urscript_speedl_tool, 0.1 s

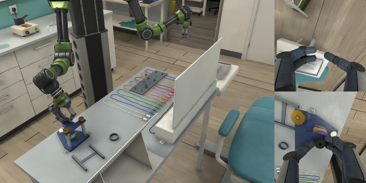R -384 776 934, -1 100 0, -95 -1 32, 25, tips 0 -22 145, 12 19 146, -12 20 146. L 371 728 1881, 0 100 -1, 34 1 94, 17, tips 0 18 130, 12 -17 131, -12 -16 130. Base. Camera 909, -2 55 83, 100 3 0

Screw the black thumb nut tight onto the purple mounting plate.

speedl(in_tool([0.001, 0.003, -0.004, -0.02, -0.01, -1.68]), a=5) # right
rq_move(208) # right
set_thumb([0.000, 0.000, 0.000]) # right
set_index([0.000, 0.000, 0.000]) # right
set_middle([0.000, 0.000, 0.000]) # right
speedl(in_tool([0.001, -0.003, -0.002, 0.00, 0.00, 0.00]), a=5) # left
rq_move(220) # left
set_thumb([0.000, 0.000, 0.000]) # left
set_index([0.000, 0.000, 0.000]) # left
set_middle([0.000, 0.000, 0.000]) # left
set_base([0.000, 0.000, 0.00])
